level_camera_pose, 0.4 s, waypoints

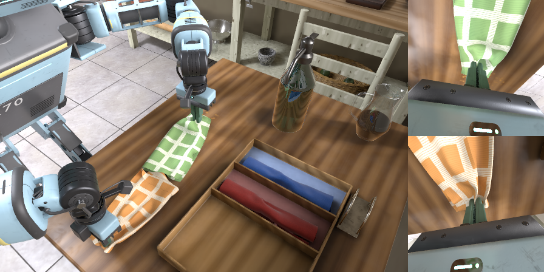R -237 672 328, -1 100 -1, 81 0 -59, 3. L -24 645 725, 2 100 5, -86 0 51, 2. Base. Camera 1446, 0 71 71, 100 0 0
R441668332499600499581500441003 L494661431502600505414500551002 B500500500

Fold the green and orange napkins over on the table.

R441665333497600496581500441000 L494661431502600505414500551005
